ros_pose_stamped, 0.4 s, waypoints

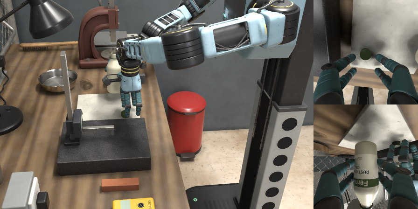R 495 -76 108, 66 56 -50, -64 76 0, 44, tips 19 -30 131, 19 30 131, -19 32 131, -19 -31 131. L 451 46 43, 0 0 -100, 13 -99 0, 43, tips 19 29 131, 19 -30 131, -19 -30 131, -19 30 131. Camera 505 1110 724, -11 -84 -53, -99 12 2
right_pose: {position: {x: 0.4949, y: -0.0764, z: 0.1078}, orientation: {x: -0.297, y: 0.814, z: 0.171, w: 0.469}}
right_gripper: {position: 0.0442}
right_thumb: {thumb_x: 0.0188, thumb_y: -0.0300, thumb_z: 0.1305}
right_index: {index_x: 0.0186, index_y: 0.0304, index_z: 0.1308}
right_middle: {middle_x: -0.0186, middle_y: 0.0319, middle_z: 0.1311}
right_ring: {ring_x: -0.0186, ring_y: -0.0312, ring_z: 0.1307}
left_pose: {position: {x: 0.4506, y: 0.0465, z: 0.0428}, orientation: {x: -0.998, y: -0.067, z: 0.000, w: 0.001}}
left_gripper: {position: 0.0430}
left_thumb: {thumb_x: 0.0186, thumb_y: 0.0293, thumb_z: 0.1314}
left_index: {index_x: 0.0186, index_y: -0.0299, index_z: 0.1313}
left_middle: {middle_x: -0.0186, middle_y: -0.0299, middle_z: 0.1313}
left_ring: {ring_x: -0.0186, ring_y: 0.0300, ring_z: 0.1313}

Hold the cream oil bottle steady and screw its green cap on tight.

right_pose: {position: {x: 0.4938, y: -0.0772, z: 0.1081}, orientation: {x: -0.297, y: 0.814, z: 0.171, w: 0.469}}
right_gripper: {position: 0.0297}
right_thumb: {thumb_x: 0.0186, thumb_y: -0.0177, thumb_z: 0.1278}
right_index: {index_x: 0.0186, index_y: 0.0114, index_z: 0.1261}
right_middle: {middle_x: -0.0186, middle_y: 0.0109, middle_z: 0.1260}
right_ring: {ring_x: -0.0186, ring_y: -0.0122, ring_z: 0.1260}
left_pose: {position: {x: 0.4507, y: 0.0462, z: 0.0270}, orientation: {x: -0.998, y: -0.067, z: 0.001, w: 0.002}}
left_gripper: {position: 0.0385}
left_thumb: {thumb_x: 0.0186, thumb_y: 0.0281, thumb_z: 0.1310}
left_index: {index_x: 0.0186, index_y: -0.0276, index_z: 0.1309}
left_middle: {middle_x: -0.0186, middle_y: -0.0276, middle_z: 0.1309}
left_ring: {ring_x: -0.0186, ring_y: 0.0276, ring_z: 0.1308}
